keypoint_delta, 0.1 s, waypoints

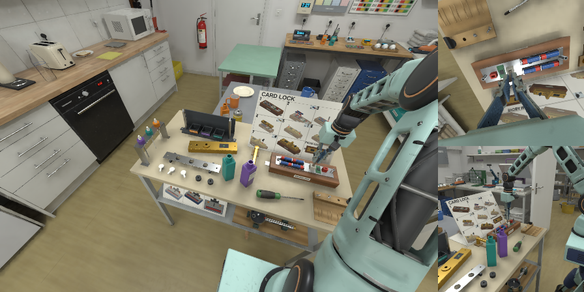R 436 568 454, 1 100 5, -95 0 30, 7. Base. Camera 680, 0 73 68, 100 0 0

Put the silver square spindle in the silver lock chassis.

R499507495495499508508499503 B500500500
